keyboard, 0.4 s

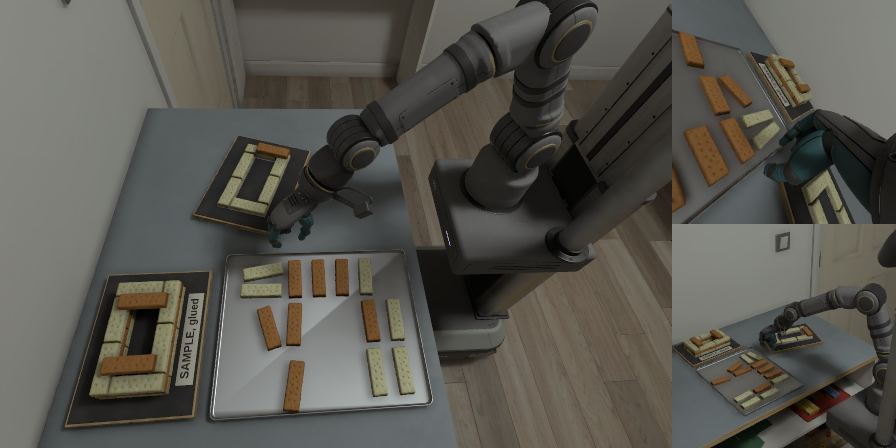R -47 560 332, -2 100 -1, -91 -2 -41, 19, tips 13 18 105, 13 62 105, 5 36 62. Base. Camera 631, 5 83 55, 100 -6 0

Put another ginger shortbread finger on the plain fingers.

> d6 f22 s30 e12
